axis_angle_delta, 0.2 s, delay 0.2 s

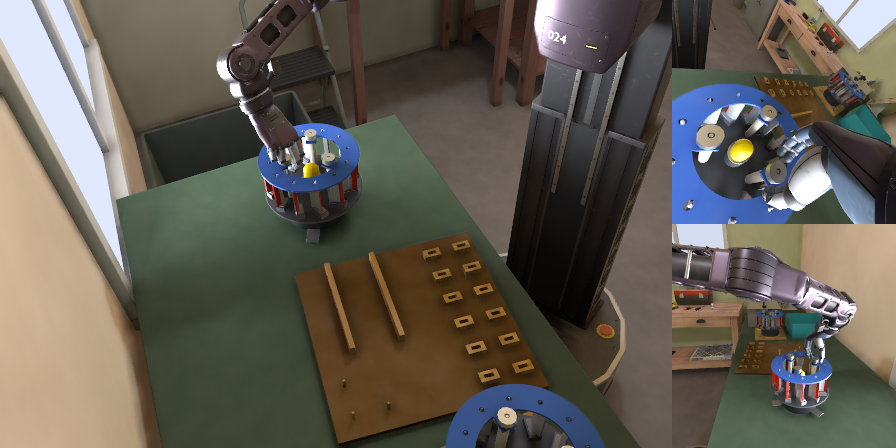R 486 -388 1035, -1 -14 -99, 10 99 -14, 39, tips 13 14 105, 20 65 105, 5 65 105, -8 34 56, -18 33 50. Base. Camera 1107 347 1853, -48 -48 -73, -63 77 -9

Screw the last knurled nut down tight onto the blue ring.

position: -0.1 0.0 -0.3; rotation: 0.00 0.01 1.00 25.6; gripper: 3.9; thumb: 0.0 0.0 0.0; index: 0.0 0.0 0.0; middle: 0.0 0.1 0.0; ring: 0.0 0.1 0.0; little: 0.0 0.0 0.0
base: 0.0 0.0 0.0
